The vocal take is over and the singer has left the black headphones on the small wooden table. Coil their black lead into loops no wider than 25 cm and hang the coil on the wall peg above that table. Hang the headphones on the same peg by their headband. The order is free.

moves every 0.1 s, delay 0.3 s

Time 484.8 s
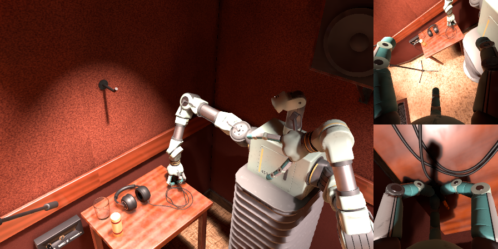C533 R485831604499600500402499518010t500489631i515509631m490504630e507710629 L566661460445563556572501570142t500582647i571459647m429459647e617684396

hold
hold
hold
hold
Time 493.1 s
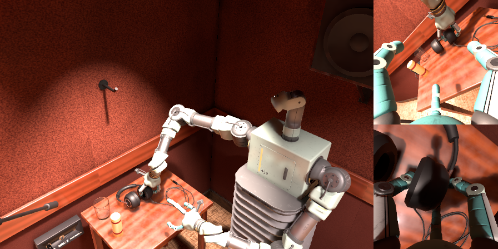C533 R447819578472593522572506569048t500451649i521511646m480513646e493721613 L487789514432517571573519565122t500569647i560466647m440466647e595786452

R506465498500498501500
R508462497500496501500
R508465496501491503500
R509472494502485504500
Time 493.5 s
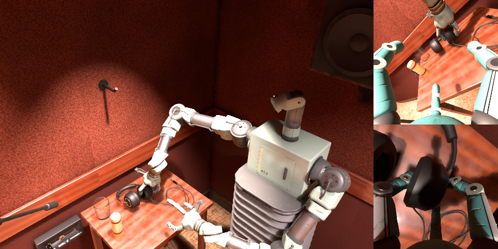C533 R448815577472593521572506569048t500451649i521510646m480512646e495719616 L487789514432517571573519565122t500569647i560466647m440466647e595786452

R509479493503479505500
R509482493504476505500
R509483493504475505500
R509484493503474505500
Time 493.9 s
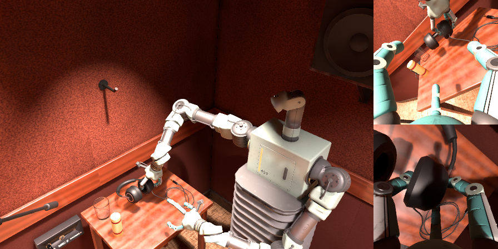C533 R450803576466592519561506579048t500451649i521510646m480512646e499715621 L487789514432517571573519565122t500569647i560466647m440466647e595786452

R508486492502474506500
R507488490500474507500e514496513
R505492486497475507500e514498513 Le498500500
R503495484495475507500
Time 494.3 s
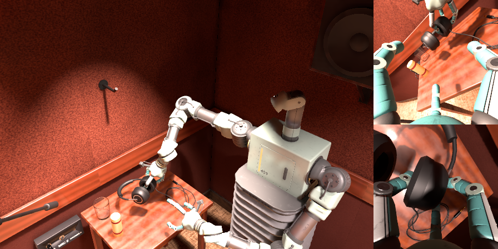C533 R453798573456589511532505595048t500451649i521510646m480512646e503713625 L487789514432517571573519565122t500569647i560466647m440466647e595786452

R501497482493475507500
R501499482492475507500
R501500482492475507500
R500499482492476507500
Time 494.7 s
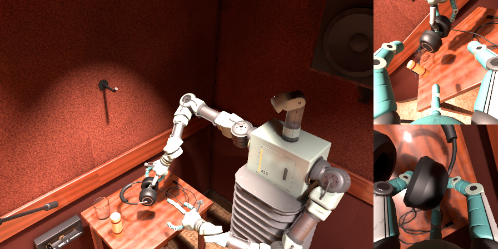C533 R453796567447585492500509600048t500450649i521510646m480512646e508712629 L487788514432517571573519565122t500569647i560466647m440466647e595786452

R500499481492476506500
R499499481492476506500
R499499482492476506500e500505500 Le498498501
R500499484492478506500e499507498
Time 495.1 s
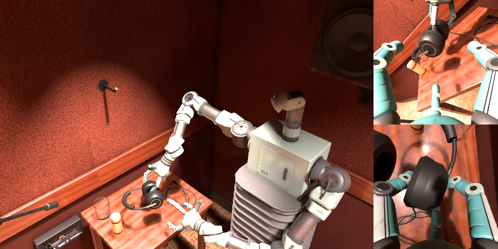C533 R453796560447578468468516593048t500450649i521510646m480512646e511711631 L487789514432517571573519565122t500569647i560466647m440466647e595786452

R500498487493483505500e497506497
R501499491495488503500e496503496
R501498494
hold
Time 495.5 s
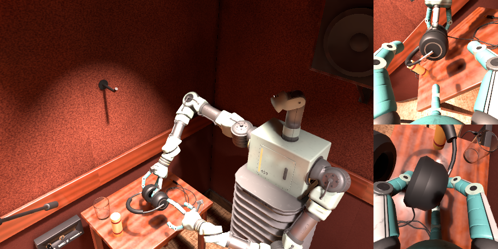C533 R452797553454571446441521578048t500450649i521510646m480512646e510713631 L487789514432517571573519565122t500569647i560466647m440466647e595786452

hold
R502498500499500500500
hold
hold
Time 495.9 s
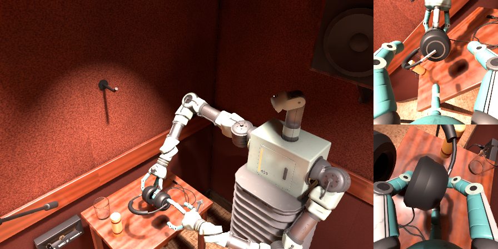C533 R452797550457568441435522573048t500450649i521510646m480512646e510713631 L487789514432517571573519565122t500569647i560466647m440466647e595786452

hold
Le496494493
Le493488483
L501498500e491483476
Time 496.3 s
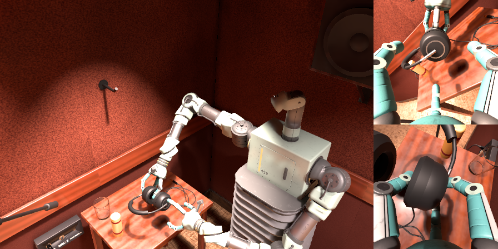C533 R452797550457568441435522572048t500450649i521510646m480512646e510713631 L487789514432517571573519565122t500569647i560466647m440466647e595786452

Le490481476
Le489480478
L498499504e487484488
L492501511e484490503
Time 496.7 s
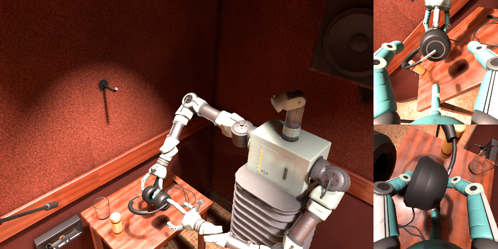C533 R452797550457568441435522572048t500450649i521510646m480512646e510713631 L487788514432517571573519565122t500569647i560466647m440466647e592781445

L485502519e481495518
L481503523500500499500e479497527
L480503524
L481503522
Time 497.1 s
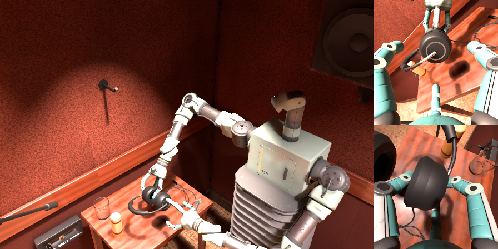C533 R452797550457568441435522572048t500450649i521510646m480512646e510713631 L484789517432517571573519565122t500569647i560466647m440466647e587777443

L483502520
L485502518
L487502516
L489502513499499500500
